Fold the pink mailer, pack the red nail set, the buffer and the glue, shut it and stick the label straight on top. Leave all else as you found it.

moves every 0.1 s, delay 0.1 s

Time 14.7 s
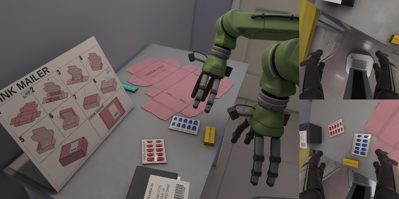C537 R542621411467588465513541590126t518426647i518574647m482574647r482426647e639557420 L561621347485596477497523597126t518574647i518426647m482426647r482574647e636571323

L478500460479495518500e506503497
L475494459476496522500e507504497
L473486461474499525500e507506496
L472478466474502527500e508506496
L471470473473506529500
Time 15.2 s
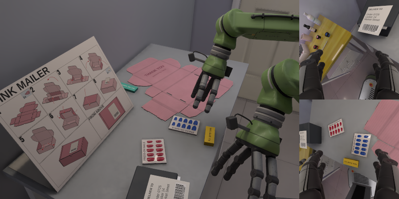C537 R542621411467588465513541590126t518426647i518574647m482574647r482426647e639557420 L545615326452565440475555580126t518574647i518426647m482426647r482574647e640573321

L472463486473511531500
L474459502473516531500e510508493
L476458520473523530500e509505493
L480460541473530527500
L484465560473534522500
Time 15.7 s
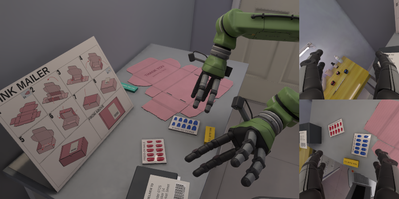C537 R542621411467588465513541590126t518426647i518574647m482574647r482426647e639557420 L530592331414498449463571560126t518574647i518426647m482426647r482574647e645577318

L487470571474536517500
L488475574475534511500
L490481573474531507500
L492489569472529503500
L494500562471526500500
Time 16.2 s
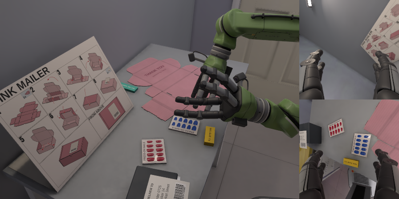C537 R542621411467588465513541590126t518426647i518574647m482574647r482426647e638557420 L524580372405472514479590538126t518574647i518426647m482426647r482574647e644579319

R501499500 L496510555470523497500
L497522545470519494500
L497529533471516491500
L496533519474512487500
Re500499500 L494533506479508484500e493499504
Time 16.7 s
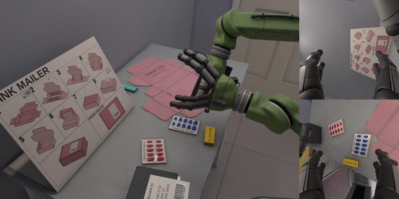C537 R542621411467588465513541590126t518426647i518574647m482574647r482426647e639557420 L521593394414501552496600492126t518574647i518426647m482426647r482574647e640579321

L494531496485504481500e493502503
L495527489489500479500e492500503
L497525483491498478500e492497503
L499523479492496479500e492497503
L501520476492495480500e492497503
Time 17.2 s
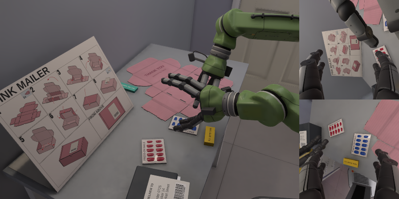C537 R542621411467588465513541590126t518426647i518574647m482574647r482426647e639557420 L519609388423543548532590471126t518574647i518426647m482426647r482574647e636579323

L503518473492493481500e492498502
L504515472492492483500e492498502
L505512471492492484500e493498502
L507509472493492485500e493498502
L509508473495491486500e494498501
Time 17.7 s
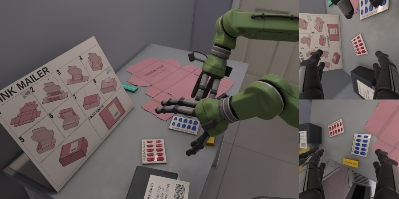C537 R542621411467588465513541590126t518426647i518574647m482574647r482426647e639558420 L521618372436571530562571467126t518574647i518426647m482426647r482574647e633578324

L510506476496491487500e495498501
L510504479497492489500e495498501
L509503482497492491500e496499501
L508502485498493492500e496499501
L507501487499494493500e496499501
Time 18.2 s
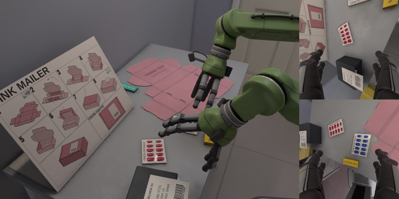C537 R542621411467588465513541590126t518426647i518574647m482574647r482426647e639558420 L526621361447583517579555474126t518574647i518426647m482426647r482574647e631578324

L506500490499495495500e497499501
L505500493499497497500e498499501
L503500496499498498500e498499501
Le498500501
L501499500
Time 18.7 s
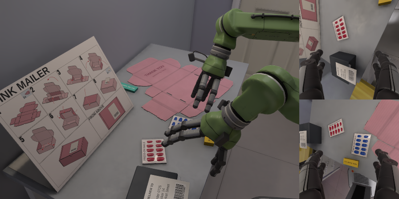C537 R542621411467588465513541590126t518426647i518574647m482574647r482426647e639558420 L528621357452587512584550478126t518574647i518426647m482426647r482574647e630577324

hold
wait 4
L502499500
hold
hold
hold
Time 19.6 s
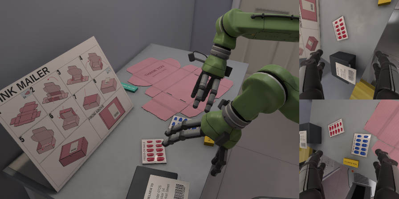C537 R542621411467588465513541590126t518426647i518574647m482574647r482426647e639558420 L528621357452587512584550478126t518574647i518426647m482426647r482574647e630577324

R501497500e499499500 L501498499e499499500
R501491500e499493500 L501491499e499493500
R501483500e499486500 L501483500e499486500
R501479500e499482500 L501479500e499482500
R501480499e499481500 L501480500e499482500
R501485499e499483500 L501485500e499482500
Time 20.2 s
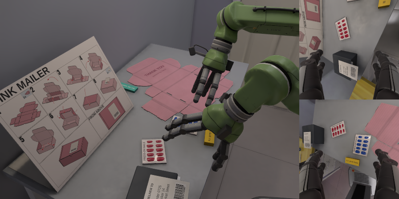C537 R542614411467588465513541590126t518426647i518574647m482574647r482426647e639550420 L528614357452587512584550478126t518574647i518426647m482426647r482574647e630570324

Re499490500
hold
hold
hold
hold
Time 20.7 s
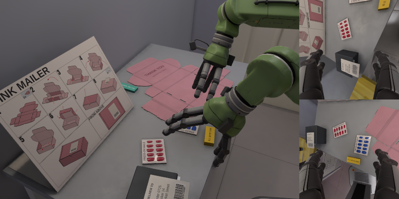C537 R542611411467588465513541590126t518426647i518574647m482574647r482426647e639548420 L528612357452587512584550478126t518574647i518426647m482426647r482574647e631568324

B501499499
B505495492
L500499500 B513488481
B522479468
B530470456
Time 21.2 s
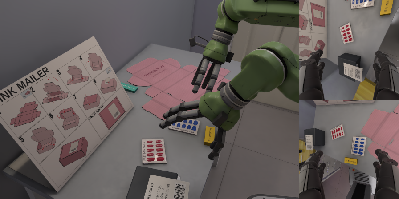C537 R541610422464588468517540590126t518426647i518574647m482574647r482426647e637548427 L524611368452586516582551474126t518574647i518426647m482426647r482574647e623567331

B536463446
B541458439
B544455435
B545454433
R503498499 B544455433
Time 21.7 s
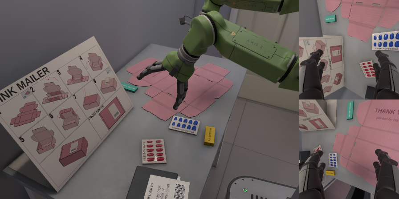C537 R536612477458588476538541583126t518426647i518574647m482574647r482426647e632548458 L508612429457587525574550455126t518574647i518426647m482426647r482574647e597567368

B541457436
B537461443
B533466451
B527473460
B519482472
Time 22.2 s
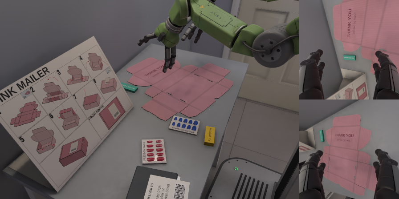C537 R545612524454587485554541574126t518426647i518574647m482574647r482426647e635548485 L508612483463587533564550441126t518574647i518426647m482426647r482574647e583567404

B510491485
hold
hold
hold
hold
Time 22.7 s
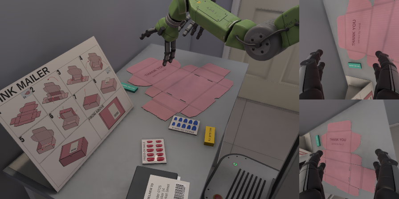C537 R547611527454588486556541573126t518426647i518574647m482574647r482426647e636548488 L508611487464586535562550440126t518574647i518426647m482426647r482574647e581567408

hold
hold
hold
hold
hold
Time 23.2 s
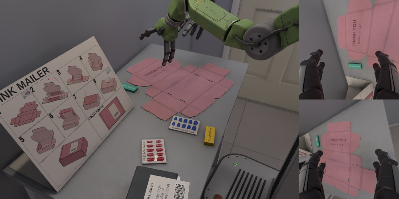C537 R547612529454588486556541572126t518426647i518574647m482574647r482426647e636548489 L508612489464587535562550439126t518574647i518426647m482426647r482574647e581567409

hold
Rt500506500i500495500m500495500r500505500 Lt500494500i500506500m500506500r500494500
Rt500511500i500489500m500489500r500511500 Lt500489500i500511500m500511500r500489500
Rt500511500i500489500m500489500r500511500 Lt500489500i500512500m500512500r500488500
Rt500509500i500489500m500489500r500511500 Lt500491500i500511500m500511500r500489500
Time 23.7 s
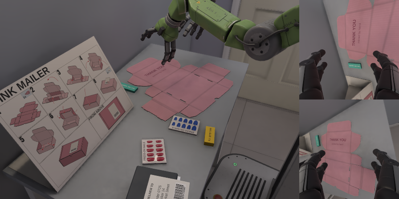C537 R547611528454588486556541572112t518436647i518564647m482564647r482436647e636548489 L508611488464587535562550439112t518564647i518436647m482436647r482564647e581567409

Rt500507500i500489500m500489500r500511500 Lt500493500i500511500m500511500r500489500
Rt500505500i500489500m500489500r500511500 Lt500495500i500511500m500511500r500489500
Rt500505500i500489500m500489500r500511500 Lt500495500i500511500m500511500r500489500
Rt500506500i500489500m500489500r500511500 Lt500494500i500511500m500511500r500489500
Rt500507500i500489500m500489500r500511500 Lt500492500i500511500m500511500r500489500
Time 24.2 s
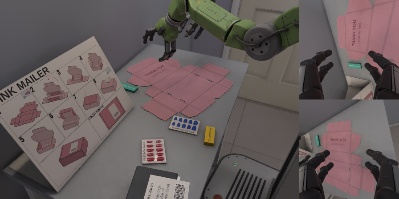C537 R547611528454588486556541572086t518446647i518548647m482548647r482452647e636548489 L508611488464587535562550440086t518554647i518452647m482452647r482548647e581567409

Rt500508500i500489500m500489500r500511500 Lt500491500i500511500m500511500r500489500
Rt500509500i500489500m500489500r500511500 Lt500491500i500512500m500512500r500488500
Rt500509500i500488500m500488500r500512500 Lt500491500i500512500m500512500r500488500
Rt500509500i500488500m500488500r500512500 Lt500492500i500512500m500512500r500488500
Rt500509500i500488500m500488500r500512500 Lt500490500i500511500m500511500r500489500
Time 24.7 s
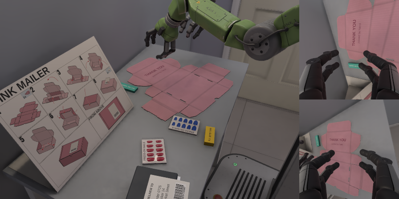C537 R547611528454588486556541572056t518459647i518531647m482531647r482469647e636548489 L508611488464587535562550439055t518540647i518469647m482469647r482531647e581567409

Rt500512500i500494500m500494500r500506500 Lt500488500i500506500m500506500r500494500
Rt500512500i500495500m500495500r500505500 Lt500488500i500504500m500504500r500496500
Rt500506499i500497499m500497499r500503499 Lt500498499i500503499m500503499r500497499
Rt500506498i500488497m500488497r500512497 Lt500493498i500513497m500513497r500487497
Rt500503500i500499500m500499500r500501500 Lt500497500i500501500m500501500r500499500
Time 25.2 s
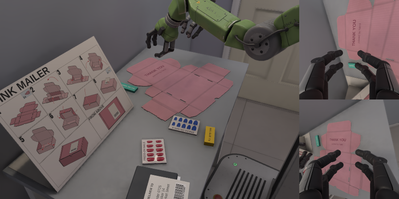C537 R547611528454588486556541572032t518473646i518521646m482521646r482479646e636548489 L508611488464587535562550439033t518528646i518479646m482479646r482521646e581567409

Rt500505499i500494498m500494498r500506498
Rt500512497i500487495m500487495r500513495 Lt500498501
Rt500501501i500504501m500504501r500496501
R498503501 L499503502
R493509505t500495502e492510506 L496509508i500499500m500499500e498500502
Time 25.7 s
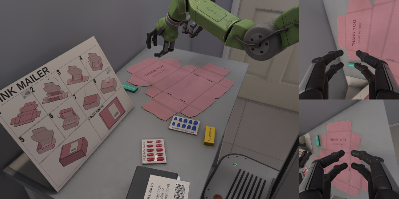C537 R547612529454588486556541572023t518479646i518518646m482518646r482482646e635548489 L508612489464587535562550439030t518523647i518478647m482478647r482522647e581568409

R486517509 L493517515
R479525514500499500500 L489525522500499500500
R474529517 L486530527
R474531518500499500500 L486533528500499500500
R478527515 L488528524
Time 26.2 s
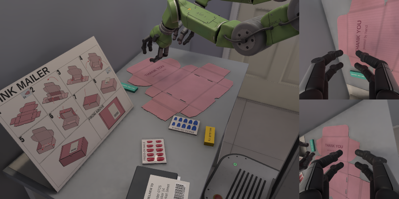C537 R535626537455588485555541573029t518477647i518523647m482523647r482477647e623554499 L502626501464587534563549440030t518523647i518477647m482477647r482522647e573568420

R484520511 L492520517
R491511505501500501500 L496511509
R497503501e496506502 L500504502e497499504
hold
L501499499
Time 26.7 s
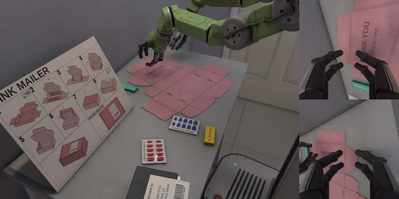C537 R530632540454588485554541573029t518477647i518523647m482523647r482477647e617556503 L499632506464587534563550440030t518523647i518477647m482477647r482522647e569568424

hold
hold
hold
hold
hold
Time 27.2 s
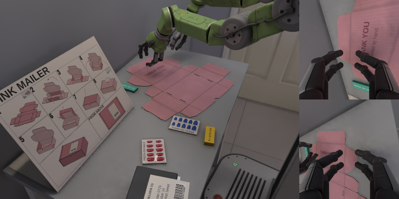C537 R530632540454588485554541573029t518477647i518523647m482523647r482477647e617556503 L499632507464587534563550440030t518523647i518477647m482477647r482522647e569567425

hold
hold
hold
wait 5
L501499499
hold
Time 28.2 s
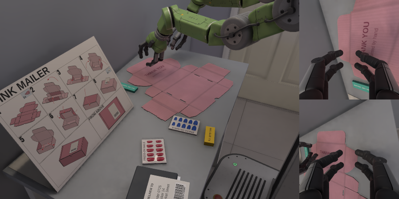C537 R530632540454588485554541573029t518477647i518523647m482523647r482477647e617556503 L499632506464587534563550440030t518523647i518477647m482477647r482522647e569567425

hold
R501504499 L501505500
R501509499 L501512500
R500514499 L501519500
R499517499 L500522500
R500515499 L501519500
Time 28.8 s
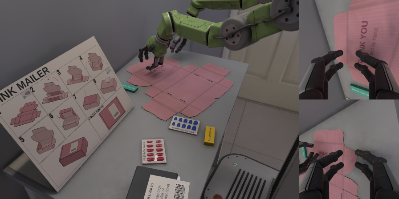C537 R530638540454588485554541573029t518477647i518523647m482523647r482477647e616558504 L499640507464587534563550440030t518523647i518477647m482477647r482522647e568569426

R500511499 L501513499
R501505499 L501509499
L501508499
L501507499
L501507498500499500500r500501500
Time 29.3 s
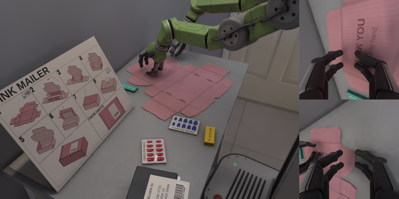C537 R530641540454587485554541573029t518477647i518523647m482523647r482477647e616559504 L499645507464587534563550440027t518520646i518477647m482477647r482521646e568569427

hold
L500506499500500500500t500505502r500504501
R499500500 L500505499t500506502
Lt500508503r500506502
hold
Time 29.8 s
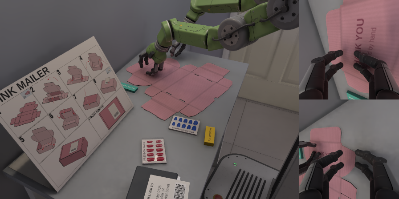C537 R530641540454588485554541573029t518477647i518523647m482523647r482477647e615559504 L499645507464587535563550441026t518519645i518477647m482477647r482520646e568569427

Lt500509503r500507502
R500502499 Lt500509503
R500507499501500500500 Lt500510503r500507502
R499510498501500499500
R498510496501500499500 Lt500511503r500507502
R497507495
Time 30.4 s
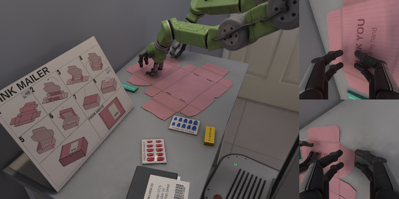C537 R530644539455588486555540574029t518477647i518523647m482523647r482477647e614560504 L499644507464586535563550441028t518521646i518477647m482477647r482522646e567569427

R496504494 Lt500511502r500507501
R495503493m500503501 Lt500511502r500507501
R496502494 Lt500512502r500507501
R497502496497499501500
R498501497492498504500m500500502
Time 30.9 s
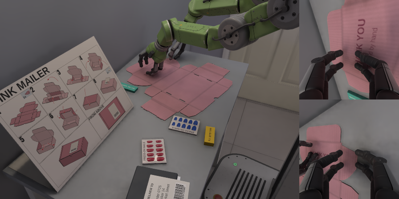C537 R528644538455588486555539574029t518477647i518523647m482525646r482477647e613559505 L499644508463586535563551441029t518522646i518477647m482477647r482523646e567569427

R498500498488498507500 Lt501512503
R499498498485497508500m500497502
R498496497484497508500
R496495496486497508500m500493500 Lt501512503
R494492493491498506500m500489499
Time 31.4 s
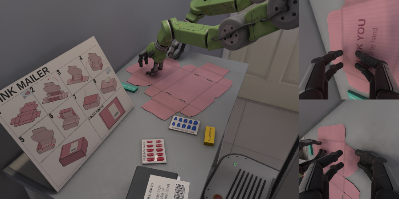C537 R528642537448578465546560566030t518477647i518523647m482532649r482477647e610558513 L499644507463586535563551441029t518522646i518477647m482477647r482523646e567569427

R491488490m500486498 Lt501513503
R490486488m500481497
R492487488m500478496
R498491496501501500500m500476495 Lr500505502
R507499507504502498500m500476494
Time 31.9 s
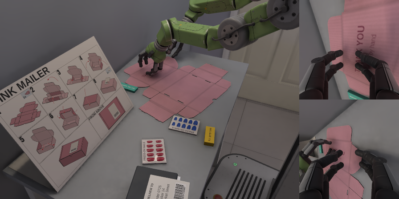C537 R525636534446575461543564564030t518477647i518523647m482531649r482477647e611557511 L499644507463586535563550441030t518523646i518477647m482477647r482524646e567569427

R514504514507502496500m500489497 Lr500504502
R515504515510502495500m500505501
R510502510508502496500m500510502
R504500504504501498500m500509502
R501500501 Lr500504501
